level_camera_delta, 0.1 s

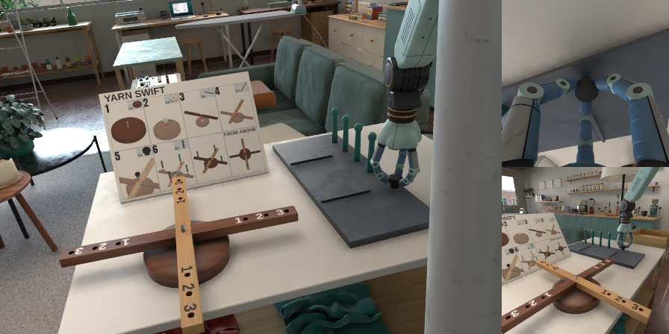R 308 475 793, 0 100 0, -57 0 -82, 28, tips 0 -21 146, 20 11 146, -19 11 146. Base. Camera 531, -4 47 88, 100 9 0

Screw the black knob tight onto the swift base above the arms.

R500482500500500500485t500507498i493496497m509495496
